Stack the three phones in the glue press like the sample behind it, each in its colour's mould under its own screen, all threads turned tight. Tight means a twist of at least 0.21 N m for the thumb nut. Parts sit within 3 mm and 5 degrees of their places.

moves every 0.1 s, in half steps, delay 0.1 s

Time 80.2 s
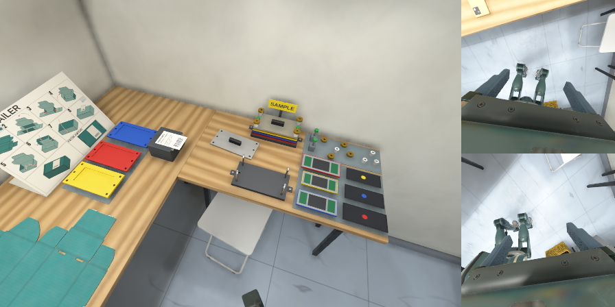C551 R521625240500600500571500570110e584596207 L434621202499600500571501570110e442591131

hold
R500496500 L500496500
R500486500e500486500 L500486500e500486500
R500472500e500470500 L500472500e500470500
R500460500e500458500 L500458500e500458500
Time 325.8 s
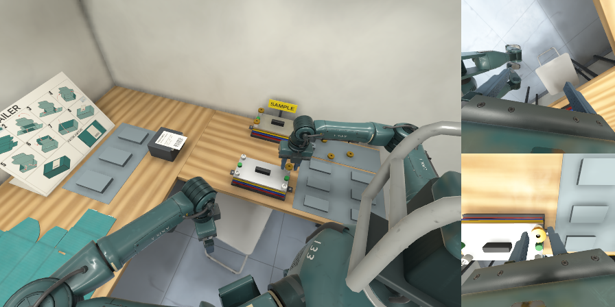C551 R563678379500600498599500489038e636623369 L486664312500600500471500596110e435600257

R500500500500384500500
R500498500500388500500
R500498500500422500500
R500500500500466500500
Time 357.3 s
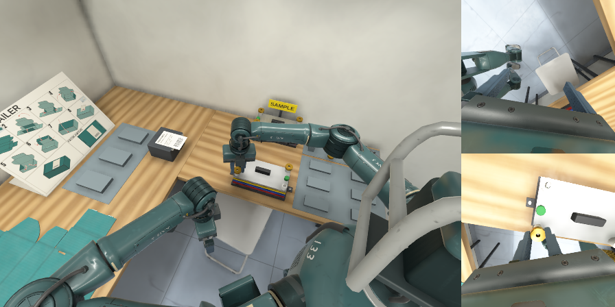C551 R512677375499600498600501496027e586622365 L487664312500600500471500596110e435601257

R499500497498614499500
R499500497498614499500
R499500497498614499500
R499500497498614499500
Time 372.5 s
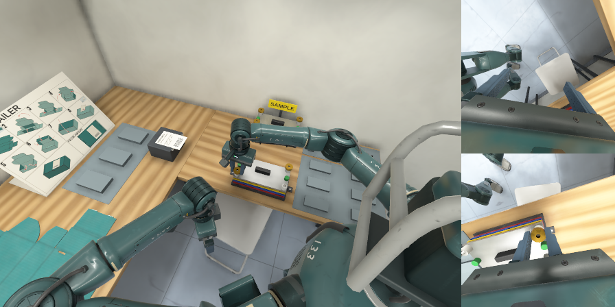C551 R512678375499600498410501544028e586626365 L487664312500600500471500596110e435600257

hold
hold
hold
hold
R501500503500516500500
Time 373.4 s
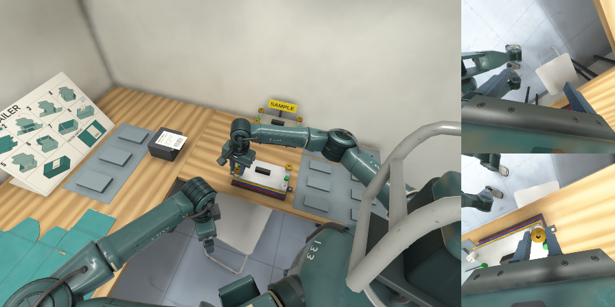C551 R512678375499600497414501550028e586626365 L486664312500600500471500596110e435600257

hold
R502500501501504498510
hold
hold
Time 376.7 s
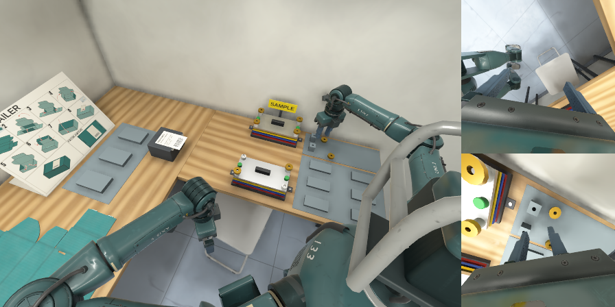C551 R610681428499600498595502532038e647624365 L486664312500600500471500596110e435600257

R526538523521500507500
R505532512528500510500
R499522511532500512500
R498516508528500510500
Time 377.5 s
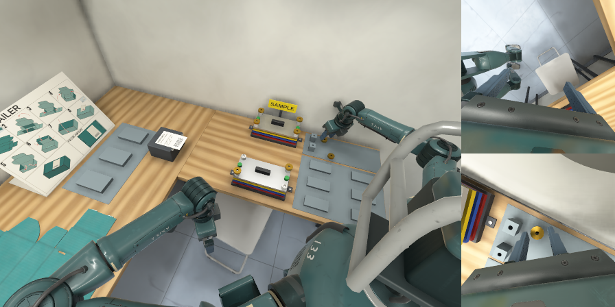C551 R618691435490596525595502532038e660628357 L486664312500600500471500596110e435600257

hold
R500500500
hold
hold
R498508499
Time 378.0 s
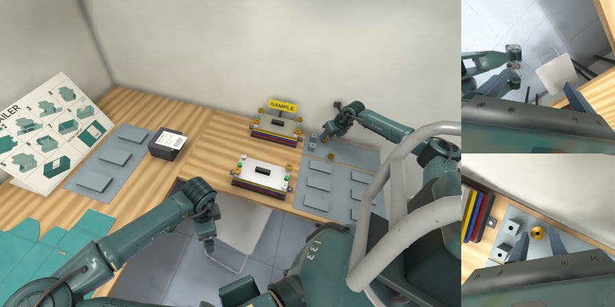C551 R618691435489596526595502532038e660628357 L486664312500600500471500596110e435600257

R496518498498500499500
R497522496
R499518497
R500512500
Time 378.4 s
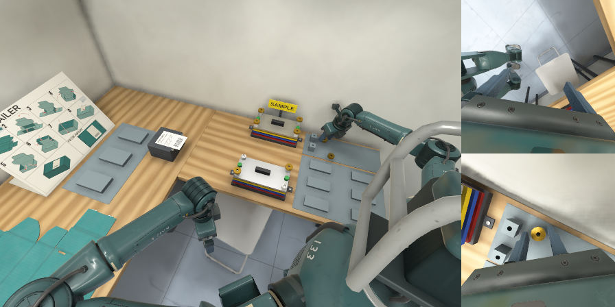C551 R617694434490596525595502532038e660629357 L486664312500600500471500596110e435600257

hold
R500500500
hold
R500500500500500500485
hold
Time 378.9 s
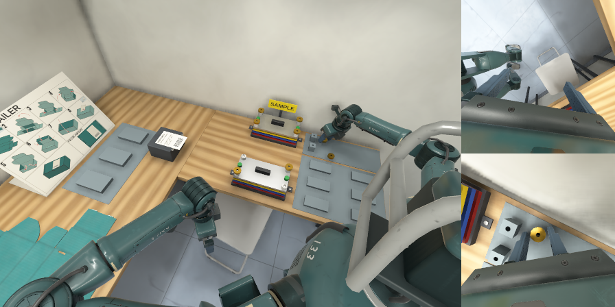C551 R618695434490596525595502532038e659629357 L486664312500600500471500596110e435600257

hold
hold
hold
R500500500500500500493
R500500500500500500504
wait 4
R495474497
R483448493500502500500
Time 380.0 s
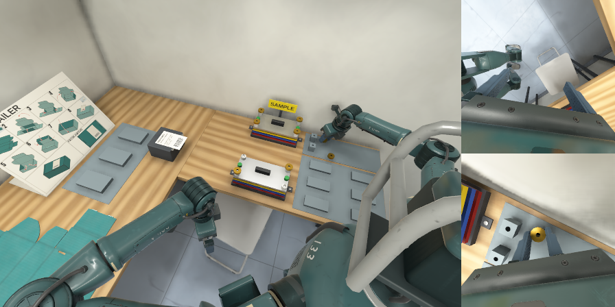C551 R617695434490596525595502532029e659629357 L486664312500600500471500596110e435600257

R461430484500508500500
R439430475500512500500
R419434469500516500500
R412442466500518500500
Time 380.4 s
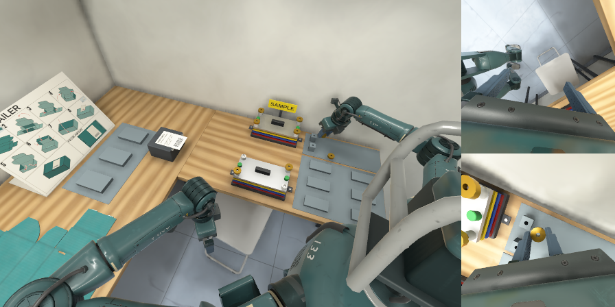C551 R612685432491596525596502528029e659626358 L487664312500600500471500596110e435600257

R408446464500518500500
R407450463500518500500
R403466461500518500500e445486528
R398484458500518500500e435486529
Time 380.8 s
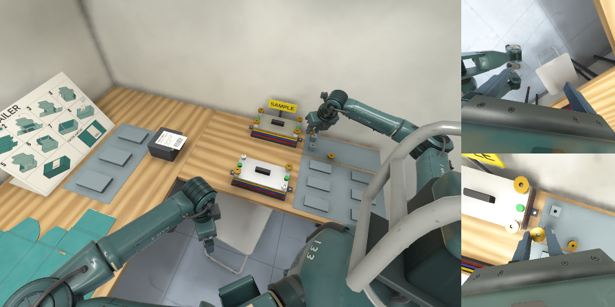C551 R591671424495596526599501515029e651622363 L486664312500600500471500596110e435600257

R396496457500520500500e430496527
R396502457499520502500e424502524
R396504457499520502500
R396504457499520502500
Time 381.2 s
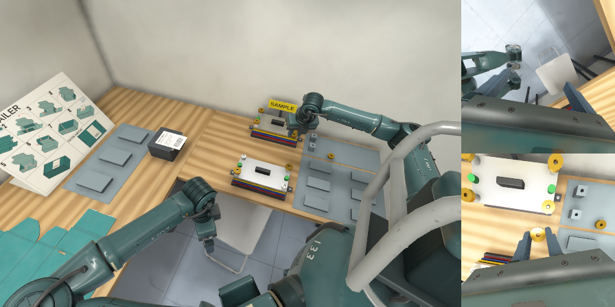C551 R569670415499596526600501501029e636621369 L486664312500600500471500596110e435600257

R395502459500520500500
R398502458500520500500
R396502457502520501500
R397504455501520503500
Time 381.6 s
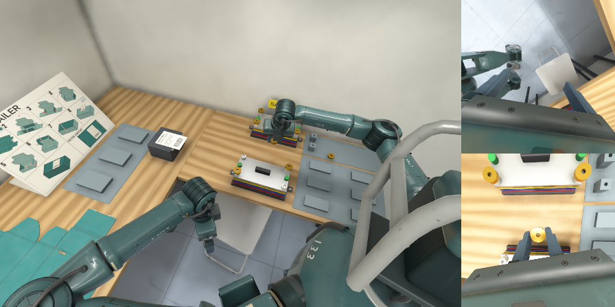C551 R550670408502597526599501488029e616621371 L486664312500600500471500596110e435600257

R399504456499518502500
R406504460500518500500
R426506468500514500500
R448510478500510500500
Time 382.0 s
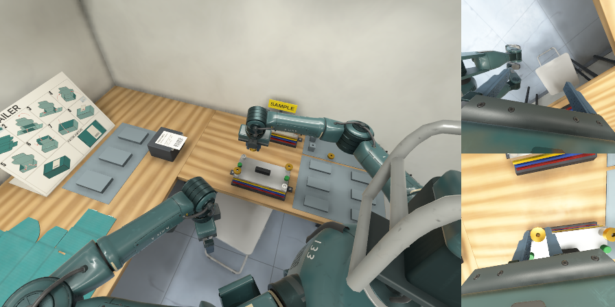C551 R526671398506597525596501472029e595621368 L486664312500600500471500596110e435600257

R476510490
hold
R500500500
hold
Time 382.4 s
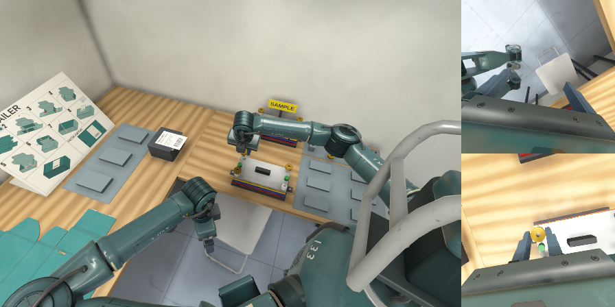C551 R519673395508597524595501468029e587622366 L486664312500600500471500596110e435600257

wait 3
R500502500
R498506499
R498508499
R498508499
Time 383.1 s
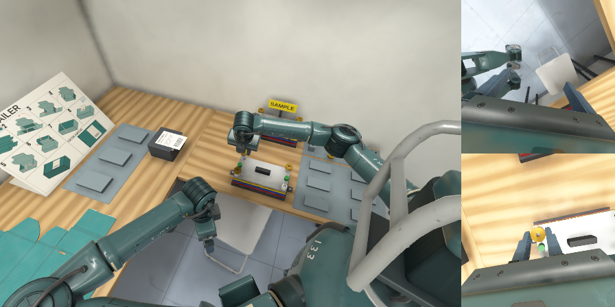C551 R519673395508597524595501468029e587622366 L486664312500600500471500596110e435600257

R500508500
R500508500
R499508502
R499512502
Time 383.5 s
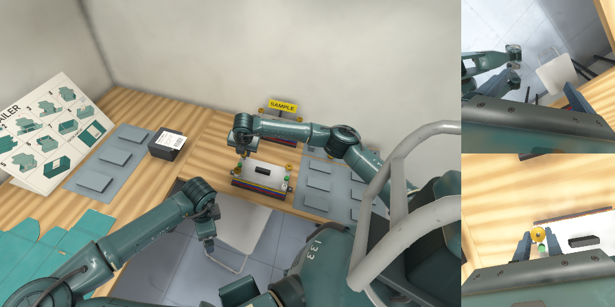C551 R519675395508597524595501468029e587623366 L486664312500600500471500596110e435600257

R500500500
hold
hold
hold
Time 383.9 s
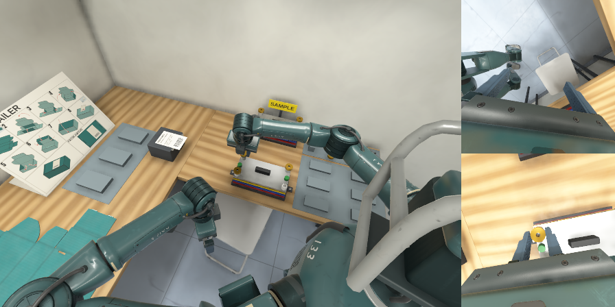C551 R519675395508597524595501468029e587623366 L486664312500600500471500596110e435600257

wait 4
R501502503
hold
hold
hold
R502502501
hold
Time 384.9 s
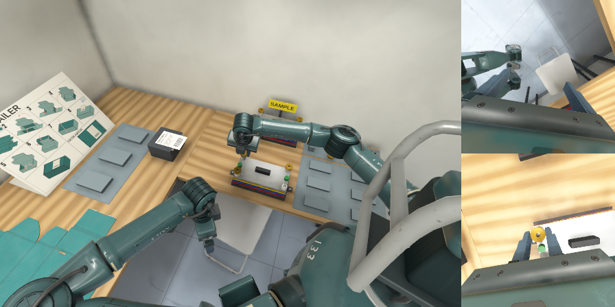C551 R519675395508597524595501468029e587623366 L486664312500600500471500596110e435600257

R498502499
R498502499
R498504499
R498506499
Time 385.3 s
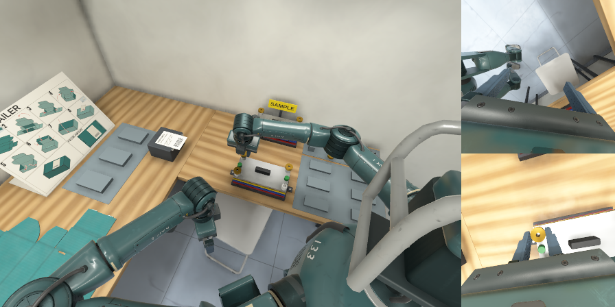C551 R519675395508597524595501468029e587623366 L487664312500600500471500596110e435600257

R498508499
hold
hold
R498506499495496502510
R498506499487488502509
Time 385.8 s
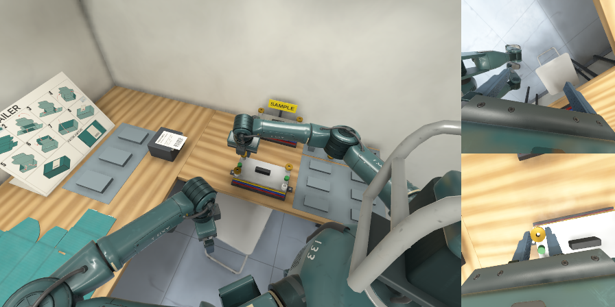C551 R519676395508597525595500468029e587623366 L487664312500600500471500596110e435600257

R498508499482456495500
R501502498480424490500
R499502497481406488500
R500502500482404491500
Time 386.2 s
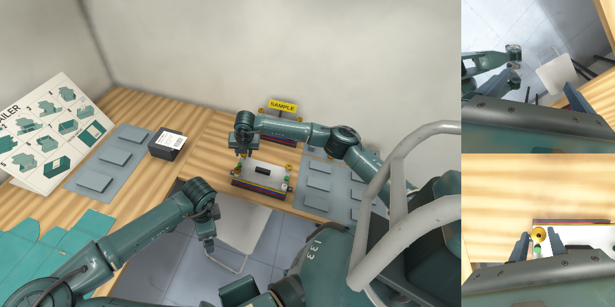C551 R519677395504599516600496497038e588623366 L486664312500600500471500596110e435600257

R498502499481402493500
R500500500482406495500
R499500497488426498500
R500500500494450499500
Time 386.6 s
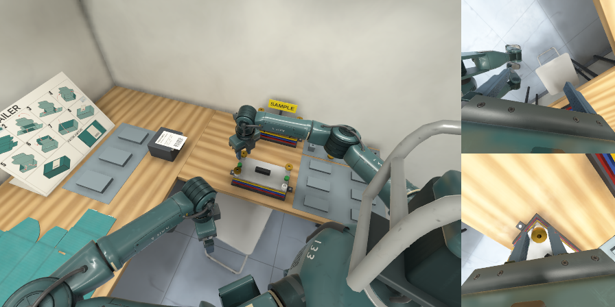C551 R519677395501600505578496562038e587623366 L486664312500600500471500596110e435600257

R500500500496462500500
R500500500496466500500
R499502497495466502500e499488502
R501502498496474500500e502466501
